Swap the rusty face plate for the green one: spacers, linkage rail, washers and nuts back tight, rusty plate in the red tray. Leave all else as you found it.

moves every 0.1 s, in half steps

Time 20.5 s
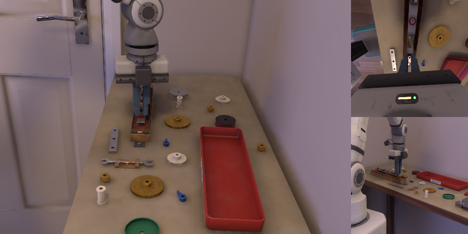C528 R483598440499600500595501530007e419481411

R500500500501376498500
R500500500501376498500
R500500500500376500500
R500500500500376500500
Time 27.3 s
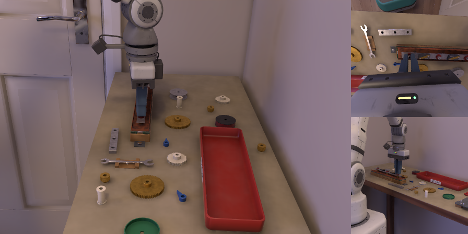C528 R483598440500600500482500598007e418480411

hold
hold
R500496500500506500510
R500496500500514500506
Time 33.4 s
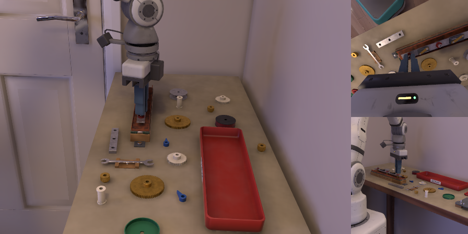C528 R484597440500600500525500597007e418480411

R500500500501426498500
hold
R498500499500496500500
hold
R500498500500502500500
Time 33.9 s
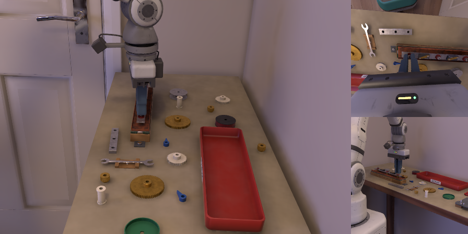C528 R483597440500600500481500598007e418480411

R500488500500512500500
R501478498500526500500
R506480487500554500500
R511486471500580500500
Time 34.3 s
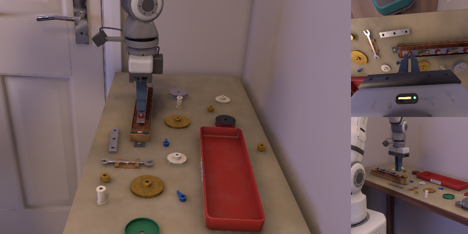C528 R484594439500600500502500600007e417479410

R517494461500600500500
R520498454500608500500
R522500450500612500500
R522500450500614500500
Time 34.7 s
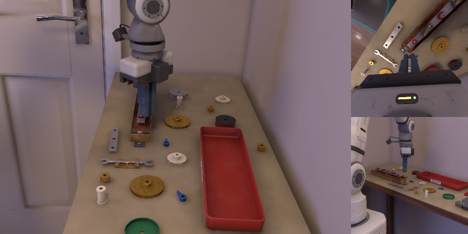C528 R488594430500600500570500571007e418479406

R521500452499616502500
R520504454499616502500
R516514460500614500500
R512522470500614500500
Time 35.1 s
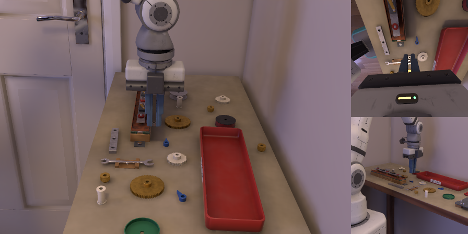C528 R492595420500600500600500496007e420480403

R507532481500616500500
R504542490499614502500
R500546496499606502500
R501546498500594500500
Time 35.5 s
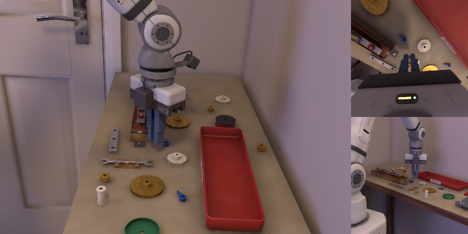C528 R493603417499600500566500425007e426483403

R500540500500568500500
R500534500500540500500
R499520502500518500500
hold
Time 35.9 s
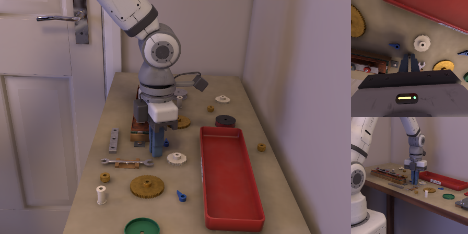C528 R493610417500600500536500407007e430485404

hold
hold
R500500500500500500510
R500500500500500500509
hold
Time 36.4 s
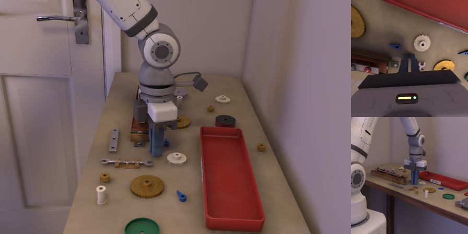C528 R493610418500600500536500407011e430485404

hold
hold
hold
R500492500500504500500
R500478500500510500500
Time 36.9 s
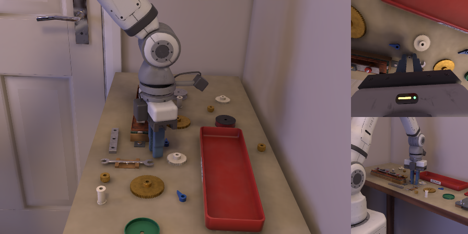C528 R493609418500600500535500406016e430485404

R500456500500530500500
R499436502500562500500
R495432516500590500500
R490444539500606500500
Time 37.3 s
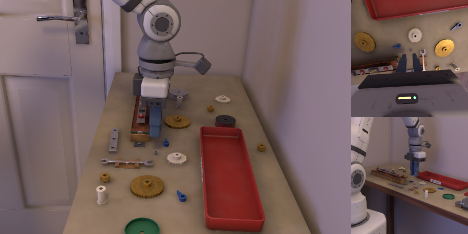C528 R493596420500600500486500401016e423481403

R485466564500614500500
R481484583500616500500
R478496595502616501500
R477500599502616501500
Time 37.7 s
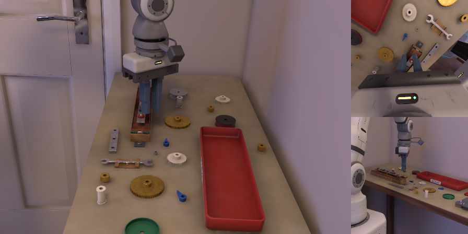C528 R488593437500600500417500444016e419480408

R477502599502616501500
R476500598500616500500
R476502589500610500500
R482510574502598501500
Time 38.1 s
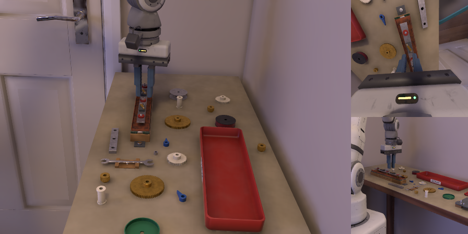C528 R484594457500600499402500521016e419482417

R489518547502574501500
R496526521502542501500
R500524504501518498500
hold
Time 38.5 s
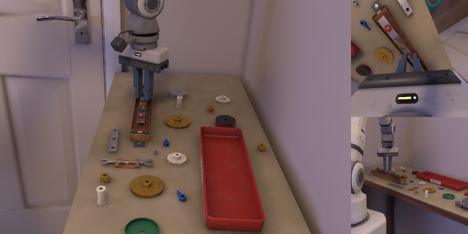C528 R483598461500600500411500546016e421484421

R498502499500500500500
hold
hold
R500500500500500500484
hold
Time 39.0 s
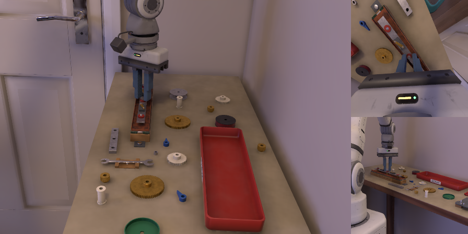C528 R483599461500600500411500547016e421484421

hold
hold
hold
hold
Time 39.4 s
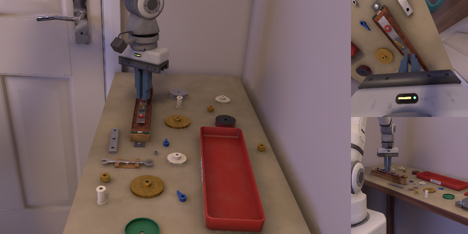C528 R483599461500600500412500547007e421484421

R498500499500492500500
R498500499500452500500
R498500499500410500500
R498500499500386500500
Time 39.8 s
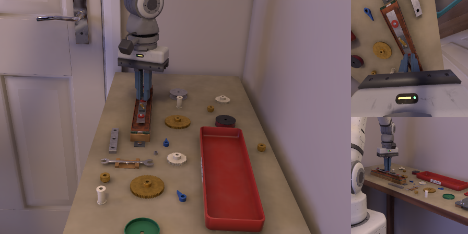C528 R483599461500600500401500516007e421484421

R498500499500382500500
R498500499500382500500
R498500499500382500500
R498500499500382500500
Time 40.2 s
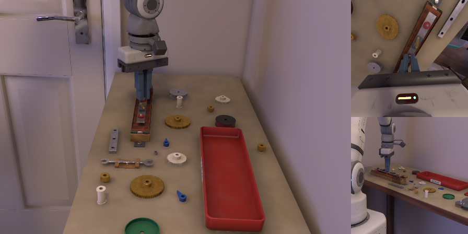C528 R483599461500600500417500445007e421484420

R498500499500382500500
R500500500500382500500
R500500500498382499500
R500500500498382499500
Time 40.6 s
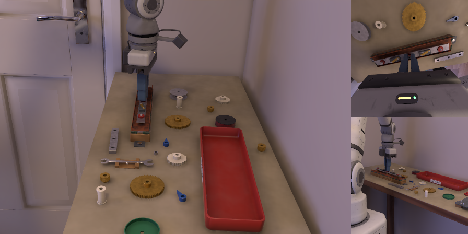C528 R483599461500600500498500400007e421484421

R500500500500382500500
R500500500500382500500
R500500500500382500500
R500500500500382500500
